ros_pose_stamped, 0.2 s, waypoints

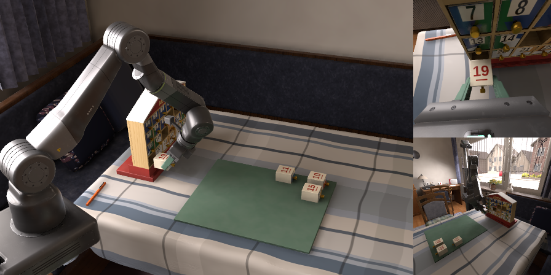R 554 -2 82, -20 55 -81, 94 34 0, 45. Base. Camera -463 -1225 1134, 60 61 -52, 69 -72 -5
pose: {position: {x: 0.5542, y: -0.0021, z: 0.0822}, orientation: {x: -0.547, y: -0.779, z: -0.174, w: 0.251}}
gripper: {position: 0.0446}
base: {forward: 0.0000, left: 0.0000, turn_left: 0.000}

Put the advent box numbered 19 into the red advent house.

pose: {position: {x: 0.5462, y: 0.0191, z: 0.0823}, orientation: {x: -0.547, y: -0.780, z: -0.173, w: 0.249}}
gripper: {position: 0.0410}
base: {forward: -0.0001, left: 0.0000, turn_left: 0.000}
